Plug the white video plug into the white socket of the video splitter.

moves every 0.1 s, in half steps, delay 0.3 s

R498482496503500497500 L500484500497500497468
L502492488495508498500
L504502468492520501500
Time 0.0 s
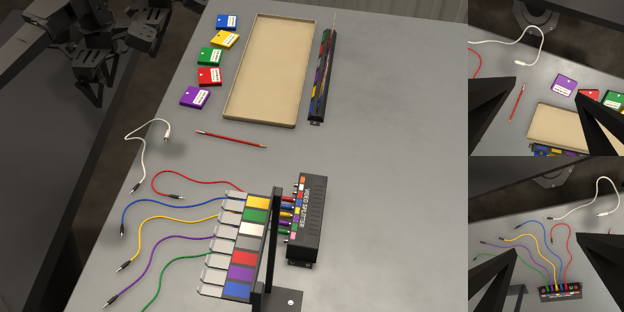C543 R441679481499600499512501599066 L461690539499600501512499599066

L508516451493532503500
L509528440494542507500
L508534440497546508500
L506538441498548510500
L503538445499550509500
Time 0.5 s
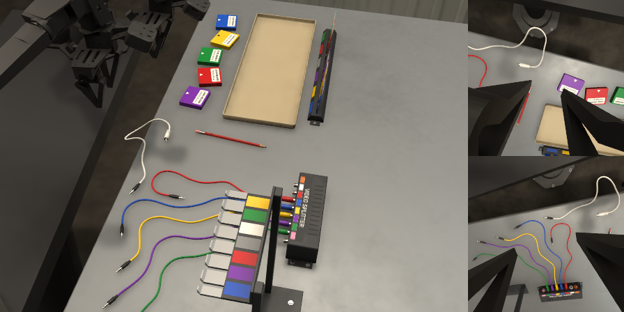C543 R442679481499600499512501599066 L462693534497600499526501597034

L502536447500550511500
L501534452500550511500
L503532455500550511500
L507532460501550508500
L506532463503550507500
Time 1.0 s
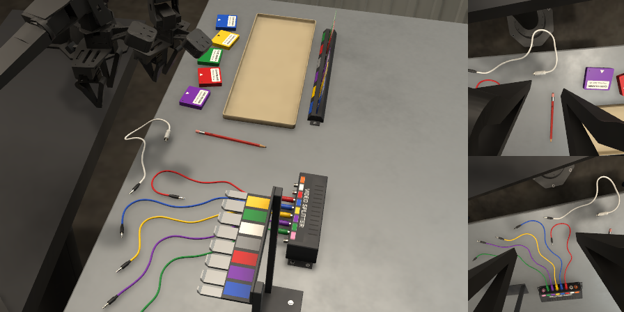C543 R442679481499600499512501599066 L463702524490599502556504583034

L508532466503548507500
L507530471503548507500
L506530474505548507500
L503528477505550507500
L502526480507550506500
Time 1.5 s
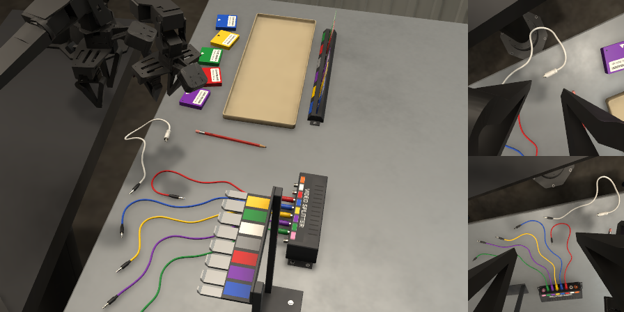C543 R442679481499600499512501599066 L465711517485598510580506559034

L501524482507550506500
L504524488507550506500
L503524492506550504500
L502522495506548504500
L501518497507548501500
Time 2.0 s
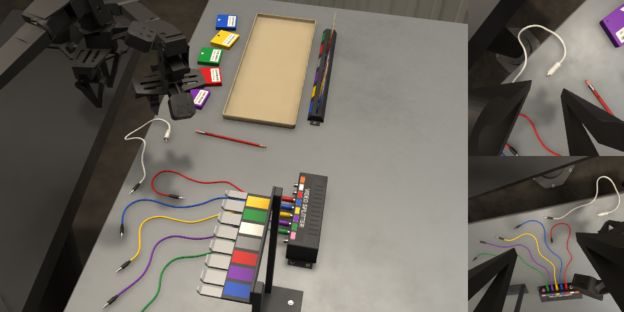C543 R442679481499600499512501599066 L466718514485597520595509529034

L499516498507546501500
L500512500507542501500
L499498498502536499500
L500482496498528496500
L500472496496520495500
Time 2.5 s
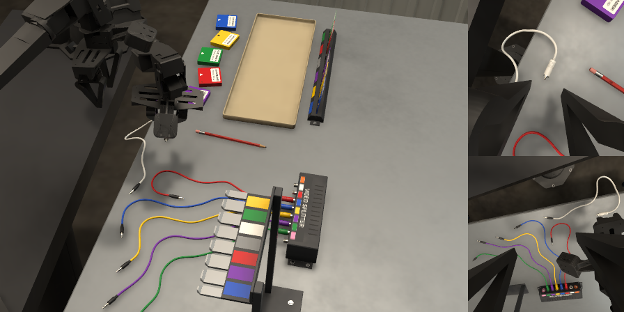C543 R442679481499600499512501599066 L466725514490595530599511498034

hold
hold
hold
L502470495492502497492
L501474497491502495500
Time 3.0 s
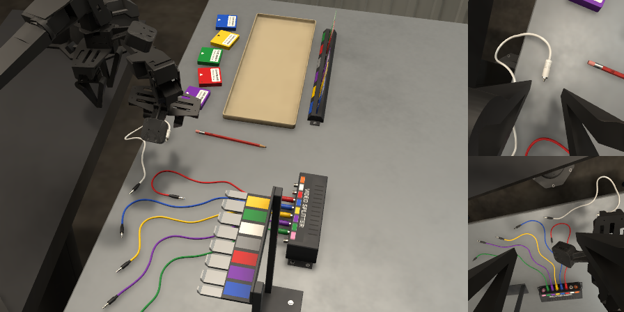C543 R442679481499600499512501599066 L466725514494594533598511485034

R497484499 L499484503491500493500
L497488508487500490500
L496488510
L496496510487500490500
L497506508
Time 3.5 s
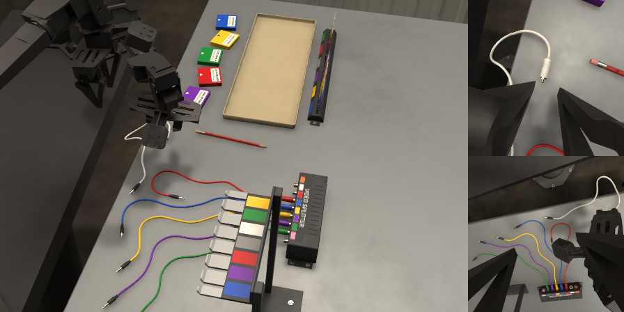C543 R442679481499600499512501599066 L466730515494594534598511485026

L496520506496500495500
L494530502498500496500
L496522500
L497514499
L497514499
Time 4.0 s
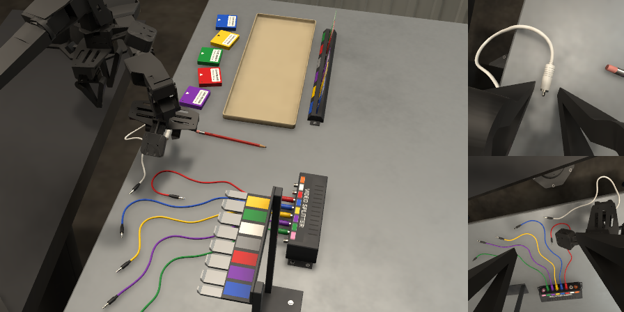C543 R442679481499600499512501599066 L465739517496594534598509485026

hold
L497514499501500502500
hold
hold
L500514494498500501500
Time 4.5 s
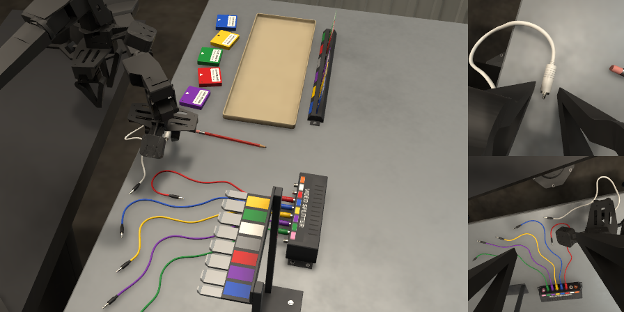C543 R442679481499600499512501599066 L465740517498595532599507485025

L500516489
L501518487
L499520487
L498520486
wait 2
L496524484
L493526483
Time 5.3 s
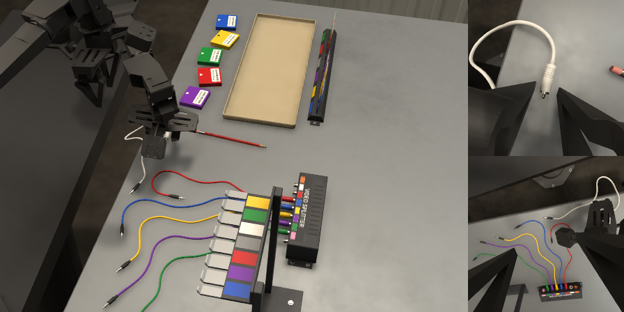C543 R442679481499600499512501599066 L465740517498594533599507487024

L492528482
L490530482
L490532482
hold
hold
L490532482494506502476
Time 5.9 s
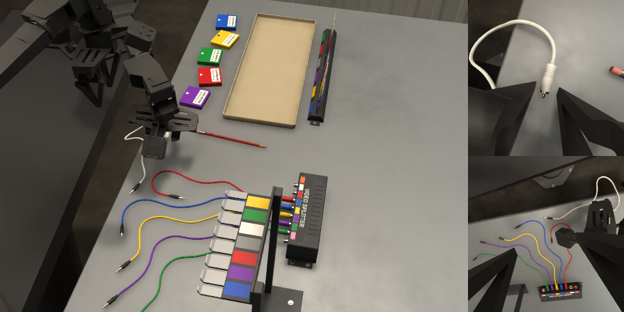C543 R442679481499600499512501599066 L465740517498594533599506488024

hold
hold
hold
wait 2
R506500519508504494500 L490498491497494508500
R513518540514508492500 L498470496497482508500
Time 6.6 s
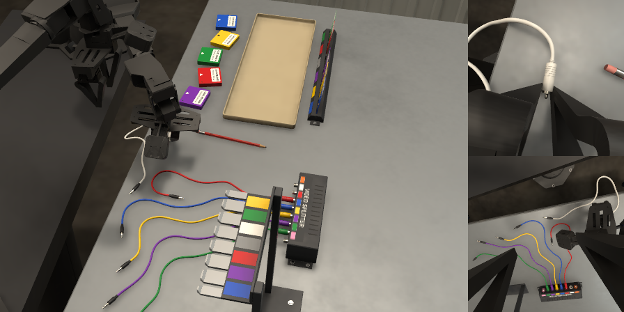C543 R441679481499600499512501599066 L467740517499595532599505488010

R522538562520512485500 L501456497496468510500
R526554572520514485500 L504444500496460510500
R530560576523516482500 L510428502490454508500
R533562577523518482500 L508418503488454507500
R533560577524518479500 L508418503486452508500
R534556575523518477500 L510416502485452506500
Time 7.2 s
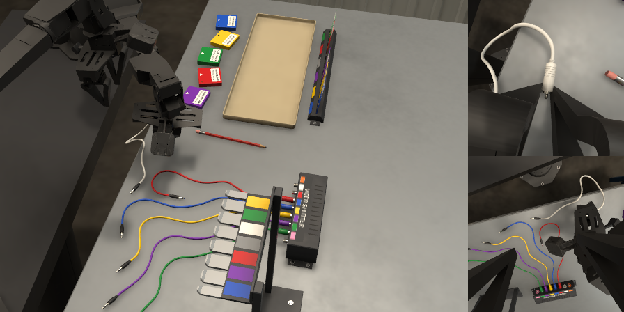C543 R445685489506599508518491598066 L466736517489595530599510504010

R532552571523518477500 L513412501483452505500
R531548567522518475500 L514412498483454505500
R531546563522518475500 L517418495483454505500
R529544559521518474468 L520424496483454505500
R531542552521518474500 L523430497483452505500
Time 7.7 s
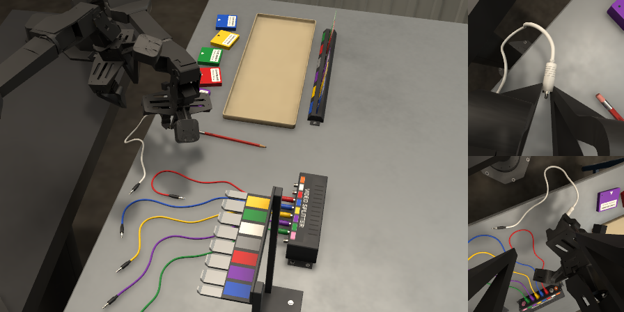C543 R451697503521595521528473592066 L467730519473594522592518535010

R528540547519518473500 L522430501483452505500
R527536543519516473500 L523434508483452505500
R524532537517516473500 L524434510482452503500
R525526533515514474500 L524432510481452501500
R522522527513514475500 L524432510481454501500
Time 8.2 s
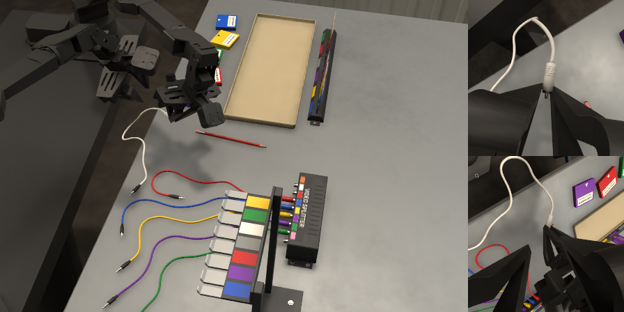C543 R457706514540587529535456583034 L470726519462592508575526562010

R522518521511512476500 L521434509482458499500
R519516518510510478500 L521438509482462499500
R516514517507506482500 L518442507484468498500
R515512515505504485500 L516444506485472495500
R510506513504502490500 L512446504487482495500
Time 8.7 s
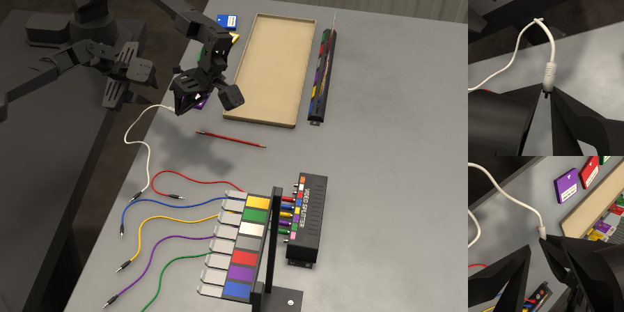C543 R462712519556577531537443574034 L474723522458590490551533579010

hold
hold
hold
R517494504504500498488
R533496506
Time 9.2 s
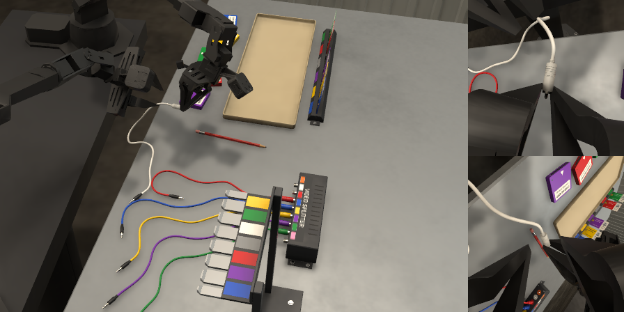C543 R465715521563572531535439571034 L476722523458589482540536585010

R546502507504502500500
R553504508
R548506510506502500500
R542506513
R534504514
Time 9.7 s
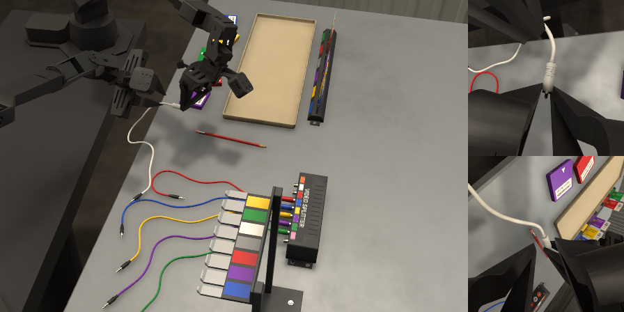C543 R468718521562572531536439571022 L476721523458589482539536585010

R528500514
R520494511
hold
hold
R508480508
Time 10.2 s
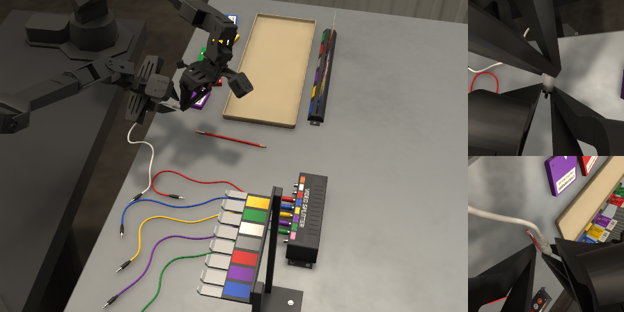C543 R474722522562572531537439570022 L476721523458589482539536585010

R508480508504498498478
hold
hold
hold
hold
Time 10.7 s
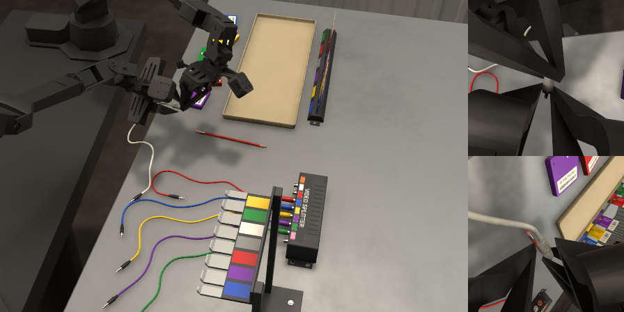C543 R475723522561573531537439570010 L476721523458589482539536585010

hold
L500454496491498493512
hold
hold
hold
hold
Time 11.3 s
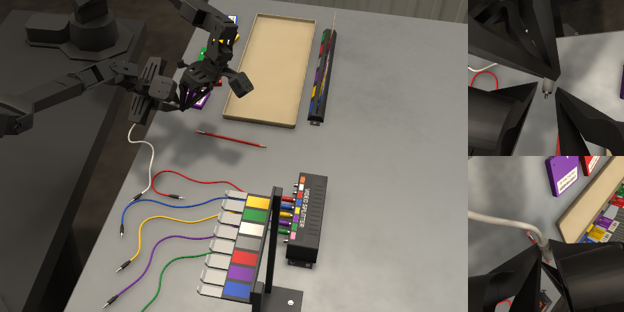C543 R475723522561573531537439570009 L476722523458589481539536585022

hold
L510430502491500493500
L516408513
L518390532492502492500
R507476501 L512384549
R517462484505500496500 L500386563
R529446462505498496500 L489394572492500490540
R547442437502496495500 L476408573492500492540
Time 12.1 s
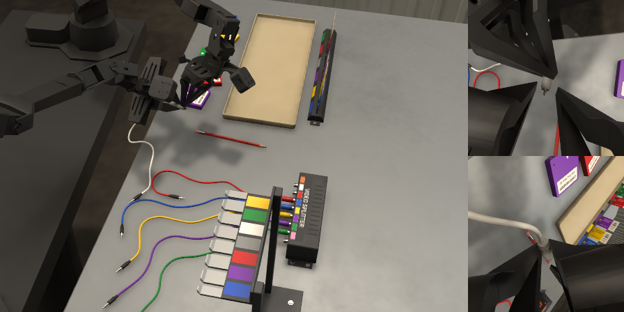C543 R475723523561573531537439570009 L477716526457589482539536585022

R564432419502494495500 L470424569494500492540
R578430407502494495500 L475440549494500492540
R588442396500494496500 L485452530494500492540
R598462392497494499500 L493460514492500492517
R602480392494492500500
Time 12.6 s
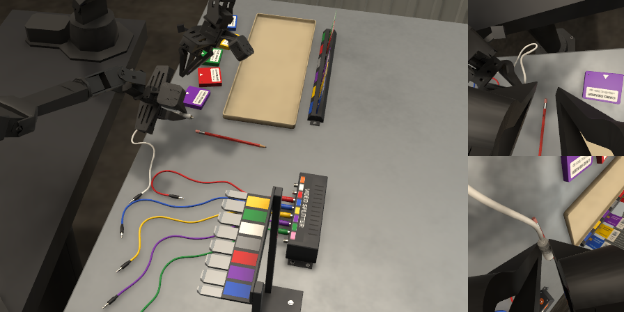C543 R481724513559575530536443574009 L475705538458589481539536585034

R604484391492492501500
R603488394489492500500
R602492401487490501500
R598502407486490502500
R592508420484490503500
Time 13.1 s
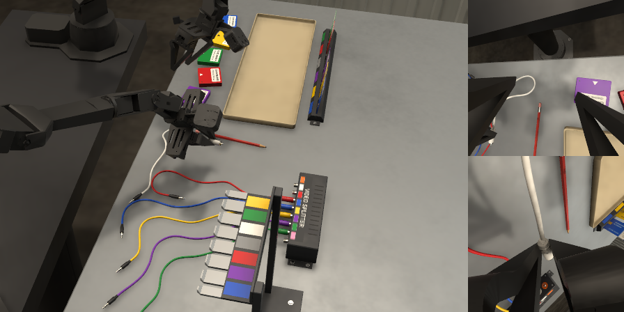C543 R499726493555579527532450581009 L473704541459589482540536585066

R587514433486490502500
R577516450486490502500
R565514464488492498500
R547504478493494499500
hold
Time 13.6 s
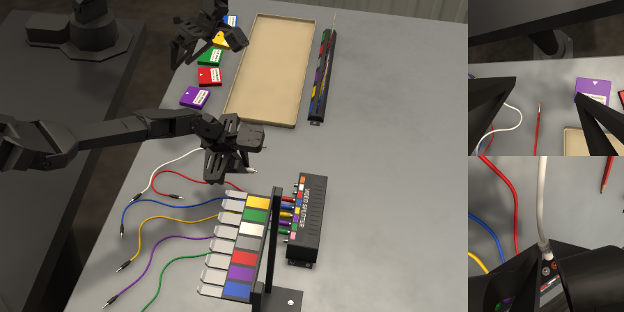C543 R516730477551583522526461588009 L473704541459589482540536585066

hold
hold
hold
hold
hold
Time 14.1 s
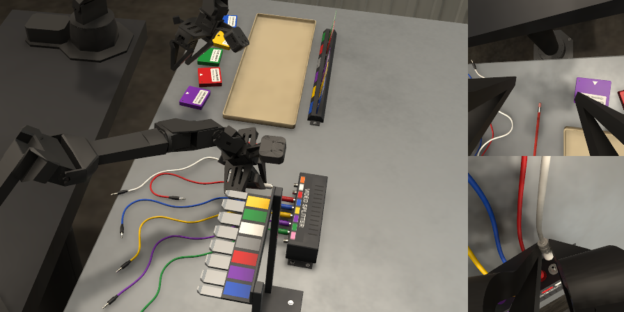C543 R522734473549585519524466591009 L473704541459589482540536585066

hold
hold
hold
hold
hold
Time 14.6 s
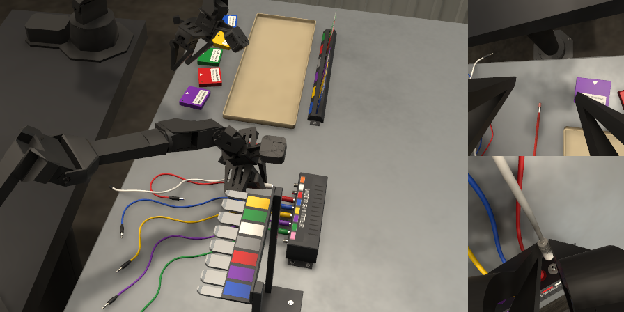C543 R522734473549585519524466591009 L473704541459589482540536585066

hold
hold
hold
hold
hold
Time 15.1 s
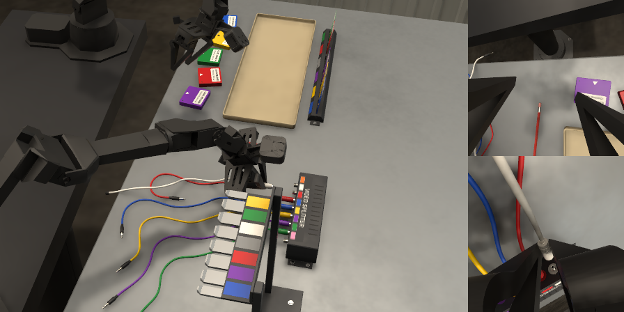C543 R522734473549585519524466591009 L473704541459589482540536585066

hold
R516482496
R525484492
R530486489502500495500
R531488491
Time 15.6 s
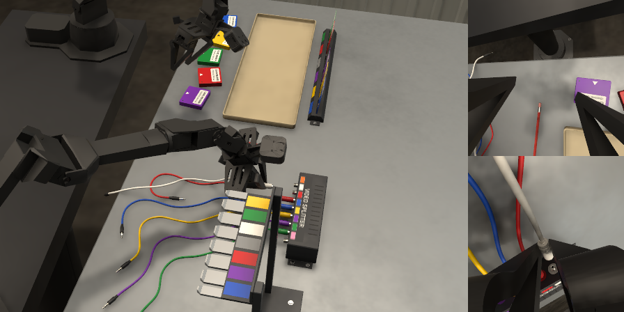C543 R522734473549585519524466591009 L473704541459589482540536585066

R528486495
R524484496
hold
hold
hold
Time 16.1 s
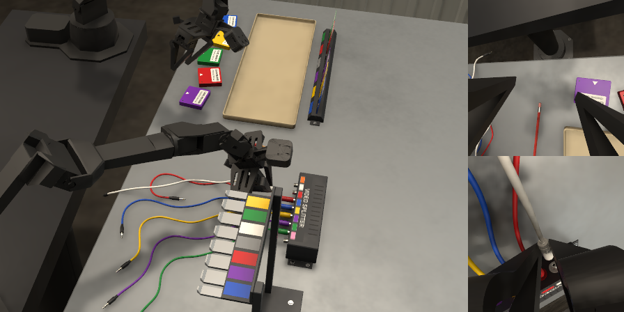C543 R526735471549585519523466591009 L473704541459589482540536585066

R509478501
hold
R513480499
R517480499
R521480498
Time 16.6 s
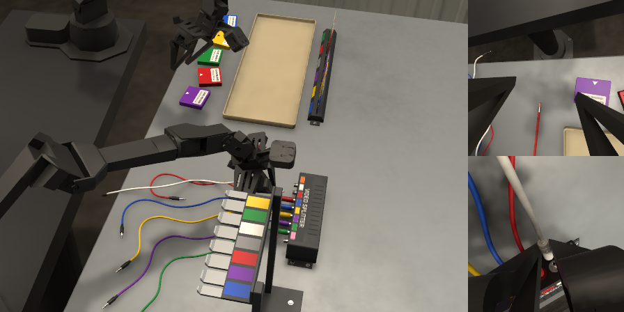C543 R527735471549585519523466591009 L473704541459589482540536585066

R523480499
R521480498
R519480499
hold
hold
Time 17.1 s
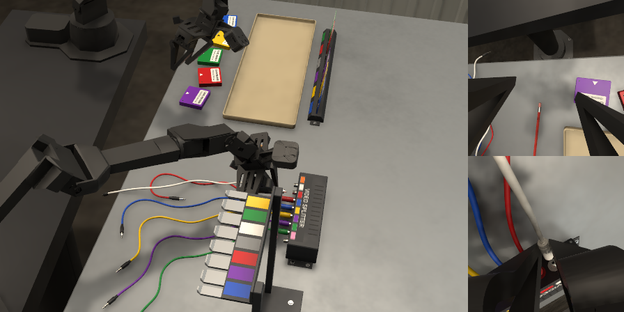C543 R529735471549585519523466591009 L473704541459589482540536585066

hold
hold
hold
hold
hold
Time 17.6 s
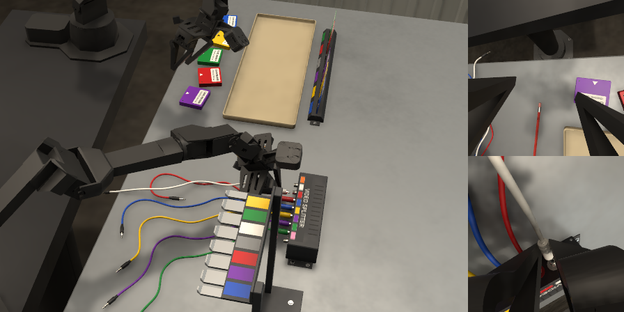C543 R530735471549585519523466591009 L473704541459589482540536585066

R507476506503498497500
R506474510
hold
hold
hold
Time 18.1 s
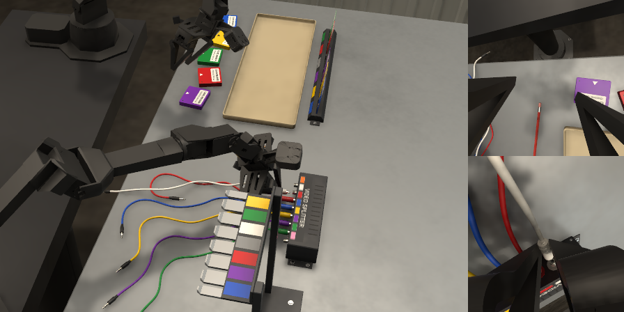C543 R530735471549585519523466591009 L473704541459589482540536585066

hold
R507478501
R510476498
R514478496
R517478495
R518480497
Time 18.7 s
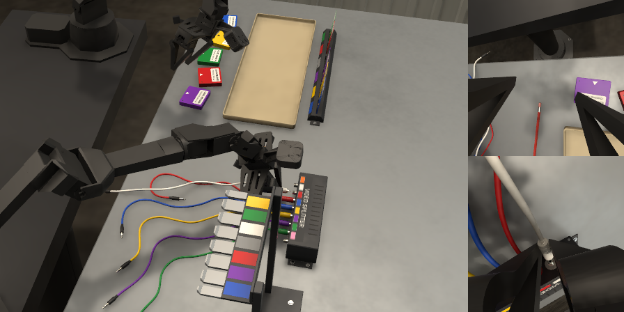C543 R530735471549585520523465591009 L473704541459589482540536585066

R516480497
hold
hold
hold
hold
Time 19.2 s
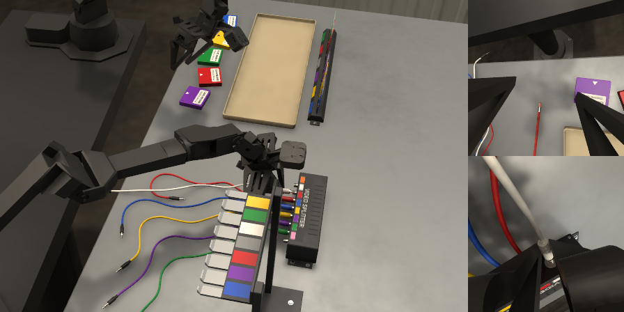C543 R532735471549585520523465591009 L473704541459589482540536585066

hold
hold
hold
R519476488500500494500
R529474475499502492500
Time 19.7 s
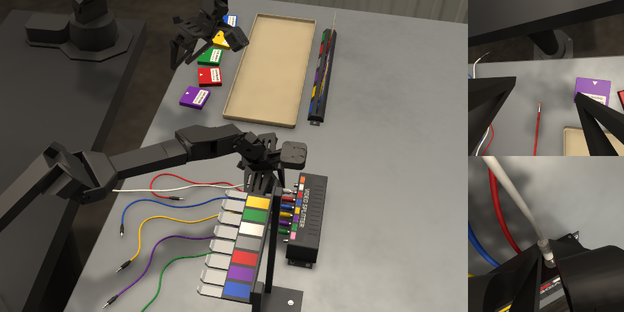C543 R532735471549585520523465591009 L473704541459589482540536585066

R538470462498504490500
R546466450497506488500
R553464441496508486500
R558462432
R562460426496510484500
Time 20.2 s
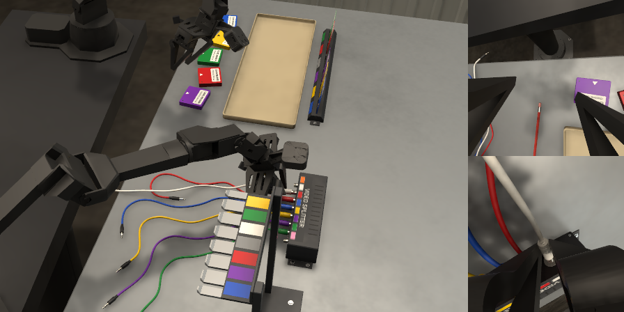C543 R533735470549585520522466591009 L473704541459589482540536585066

R563456423
R561456422
R505460502503500492500 L499482498497500497500
hold
hold
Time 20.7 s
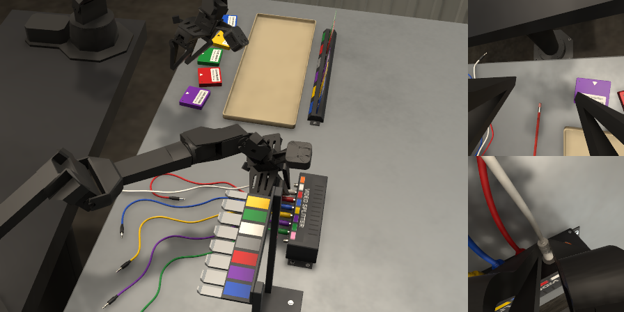C543 R535735470549585519521467592009 L473704541459589482540536585066

R507460501
hold
hold
hold
hold
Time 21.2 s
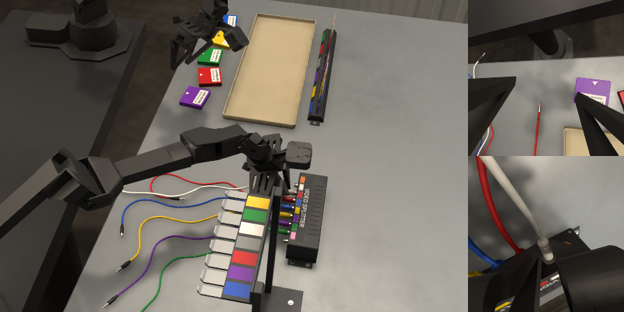C543 R535735470550585519521467592009 L473704541459589481540536585066

hold
hold
hold
hold
R513446505502500490500
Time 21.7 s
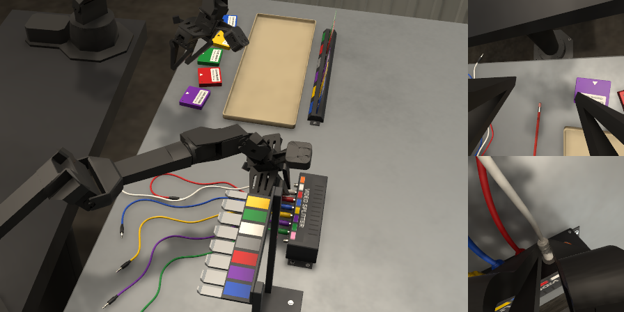C543 R535735470550585519521467592009 L473704541459589482540536585066

R515434509
R513434516504498490500
R509436522506498489500
R507438523
hold
hold
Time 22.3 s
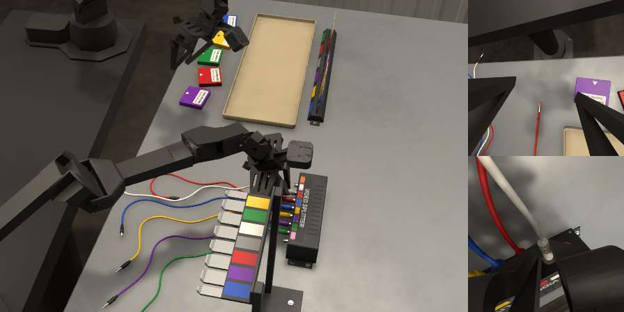C543 R534735470548586518522468592009 L473704541459589482540536585066

R511434521505498487510
R512432519504498490504
R511436517504498490500
hold
hold
R509438516
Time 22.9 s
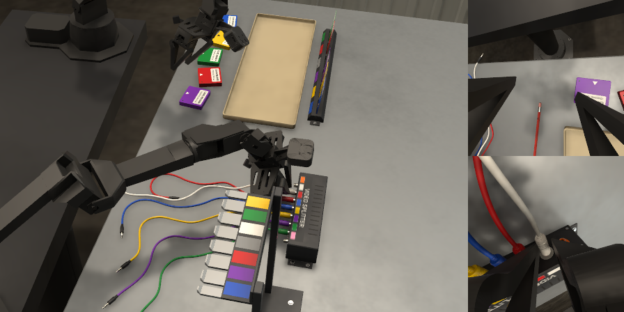C543 R535733470548586518523468592014 L473704541459589482540536585066

R512412512506498484500
R512382508
R502368504
R489370500504500490500
R473370498
R462352503504500490540
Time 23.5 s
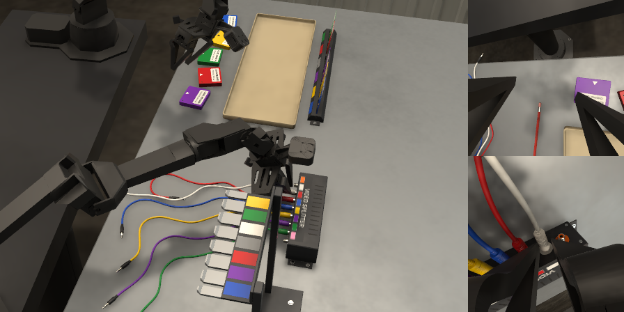C543 R536728470550585519522467592013 L473704541459589481540536585066

R454346510505500487540
R449348517507500486540
R448360522507500486514
R448374522
R462392518
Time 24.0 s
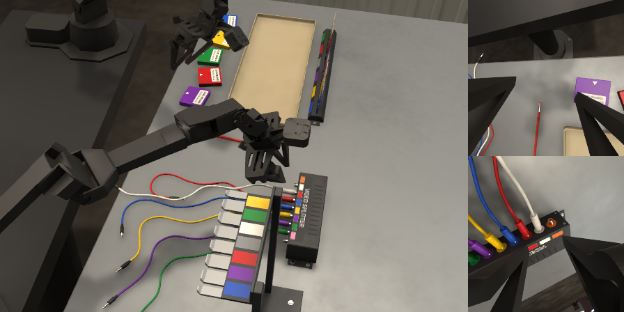C543 R530718470549586518523468592062 L473704541459589482540536585066

R476408510
hold
hold
hold
hold
